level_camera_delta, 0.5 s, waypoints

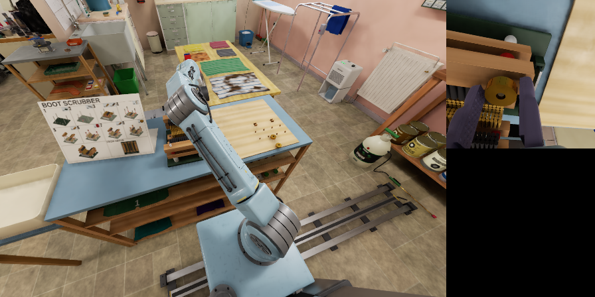R -151 516 683, 0 100 0, 78 0 62, 39. Base. Head -19 52. Camera 665, 0 78 62, 100 0 0

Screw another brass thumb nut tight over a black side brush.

R481500507500367500500 B500500500
